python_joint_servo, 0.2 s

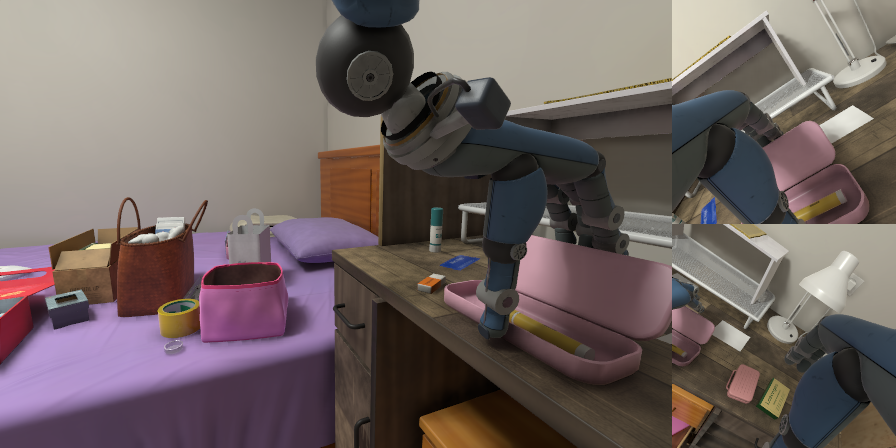R joints 139 2 51 112 87 50 -73, 597 65 1030, 0 0 -100, 100 0 0, 154, tips 26 -17 196, 37 167 199, 7 168 200, -22 168 194. L joints 115 -10 -23 109 -18 54 32, 761 370 811, 34 0 -94, -94 0 -34, 154, tips 27 18 196, 37 -166 199, 7 -168 200, -22 -169 193. Torso joints 245. Camera 403 134 941, 36 92 -18, 93 -36 -1
right.servo_j([2.419, 0.028, 0.891, 1.951, 1.511, 0.876, -1.266])
right.gripper.move(0.154)
right.move_thumb(0.026, -0.017, 0.196)
right.move_index(0.037, 0.167, 0.199)
right.move_middle(0.007, 0.168, 0.200)
right.move_ring(-0.022, 0.168, 0.194)
left.servo_j([1.999, -0.181, -0.406, 1.901, -0.305, 0.938, 0.555])
left.gripper.move(0.154)
left.move_thumb(0.027, 0.018, 0.196)
left.move_index(0.037, -0.166, 0.199)
left.move_middle(0.007, -0.168, 0.200)
left.move_ring(-0.022, -0.169, 0.193)
torso.move(0.245)

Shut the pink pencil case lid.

right.servo_j([2.418, 0.027, 0.891, 1.950, 1.512, 0.876, -1.267])
left.servo_j([1.994, -0.185, -0.407, 1.921, -0.289, 0.969, 0.542])
left.gripper.move(0.149)
left.move_thumb(0.027, 0.010, 0.198)
left.move_index(0.037, -0.158, 0.200)
left.move_middle(0.007, -0.160, 0.200)
left.move_ring(-0.022, -0.160, 0.193)
